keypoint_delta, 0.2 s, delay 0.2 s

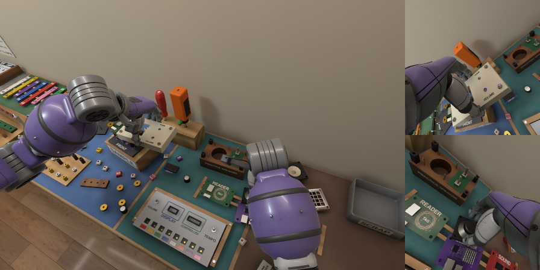R 103 590 322, -11 96 -26, 38 28 88, 44, tips 15 17 125, 24 76 125, 6 77 126, -10 40 66. L -184 443 433, -12 99 8, -46 1 -89, 75, tips 14 -3 125, 21 -93 126, 3 -92 125, -13 -91 121. Base. Camera 630, -5 74 68, 100 7 0

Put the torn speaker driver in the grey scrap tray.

R500500500506504514494495486t500509500i500491500m500490500r500500500 L500500500506499513493500487t500475499i500512501m500508499r500503500 B500500500
